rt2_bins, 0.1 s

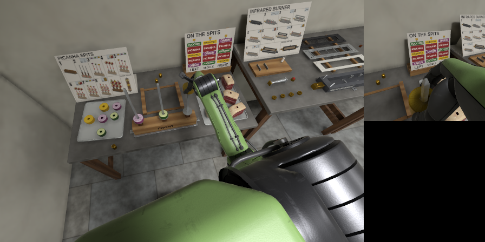R 563 -258 327, 37 30 -88, 63 -78 0, 49, tips 15 15 124, 24 78 126, 6 79 125, -10 43 56. Base. Camera 111 -27 893, 46 -20 -87, -40 -92 0

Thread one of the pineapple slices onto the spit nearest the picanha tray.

0 128 128 113 128 128 130 165 128 128 128 128 128 128 128 128 128 128 128 128 128 128 128
